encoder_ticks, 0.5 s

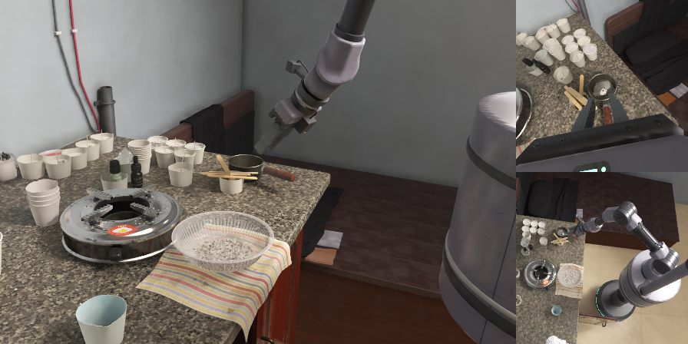R joints -9 67 93 138 22 16, 640 151 99, 54 28 -79, 44 -90 -2, 31. Torso joints 286. Camera -294 608 470, 83 -39 -39, -41 -91 4
1943,2807,3103,3618,2300,2233,31,286

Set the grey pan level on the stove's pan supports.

1989,2841,3246,3661,2628,1957,31,286
